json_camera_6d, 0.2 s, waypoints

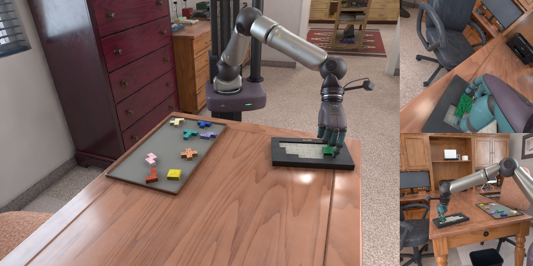R 406 42 902, 4 86 51, -19 50 -84, 39, tips 15 9 124, 15 83 125, 6 43 70, -10 41 60, -22 40 55. Camera 550, -6 -86 -50
{"arm": {"position": [0.406, 0.042, 0.902], "rotation": [0.982, 0.064, -0.179, -0.186, 0.505, -0.843], "gripper": 0.039, "thumb": [0.015, 0.009, 0.124], "index": [0.015, 0.083, 0.125], "middle": [0.006, 0.043, 0.070], "ring": [-0.010, 0.041, 0.060], "little": [-0.022, 0.040, 0.055]}}

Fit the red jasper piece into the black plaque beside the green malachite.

{"arm": {"position": [0.404, 0.029, 0.895], "rotation": [0.982, 0.063, -0.179, -0.187, 0.505, -0.843], "gripper": 0.039, "thumb": [0.015, 0.010, 0.124], "index": [0.015, 0.083, 0.125], "middle": [0.006, 0.043, 0.073], "ring": [-0.010, 0.041, 0.062], "little": [-0.021, 0.039, 0.058]}}
